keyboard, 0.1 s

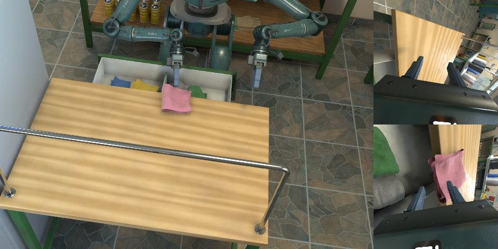R 51 1399 1305, 0 61 -79, 1 -79 -61, 54. L 364 1263 1191, -10 65 -75, -7 -76 -64, 60. Base. Camera 2210, 6 79 61, 100 -7 0

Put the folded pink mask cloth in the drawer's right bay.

R> s6 x2
